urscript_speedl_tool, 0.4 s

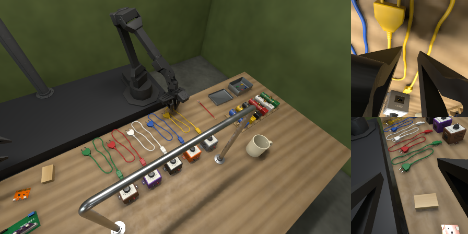R -528 566 267, 84 43 33, 40 -8 -91, 66. L 48 727 620, 17 96 -22, 75 2 66, 20. Camera 782, 6 79 61, 100 -8 0

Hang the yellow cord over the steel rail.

speedl(in_tool([0.000, 0.000, 0.000, 0.00, 0.00, 0.00]), a=5) # right
rq_move(0) # right
speedl(in_tool([-0.012, -0.021, 0.085, -0.06, 0.00, -0.18]), a=5) # left
rq_move(188) # left
